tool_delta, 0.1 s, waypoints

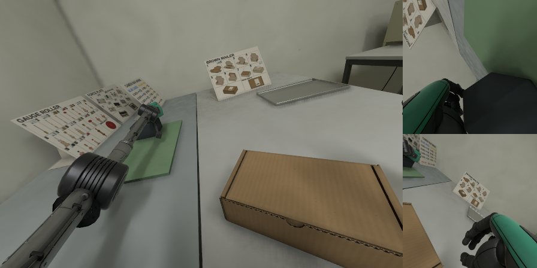R 260 130 169, -4 91 42, -7 -42 90, 11, tips 15 34 124, 23 60 125, 6 60 126, -10 40 66, -21 39 59. L -341 218 742, -80 21 57, -60 -12 -79, 51, tips 15 -1 124, 14 -92 126, 6 -43 74, -10 -40 66, -21 -39 60. Base. Head 29 2. Camera 1032, -11 46 88, 97 24 0

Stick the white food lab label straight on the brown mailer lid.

R500500500501500500499t500500500i501500500m500500500r501500500l501500500 L495504502498502494499t500500500i501502500m500500501l500500500 B500500500 E499502
